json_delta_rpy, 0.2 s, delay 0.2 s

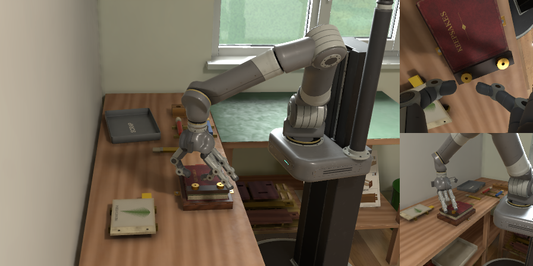R 496 97 109, 0 0 -100, -80 60 0, 34, tips 0 -30 158, 30 125 157, 0 27 160, -30 124 157. Base. Camera 918 1412 913, -28 -86 -42, -95 30 3

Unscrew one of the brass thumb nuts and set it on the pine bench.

{"arm": {"position": {"x": -0.2, "y": 0.2, "z": -12.9}}}
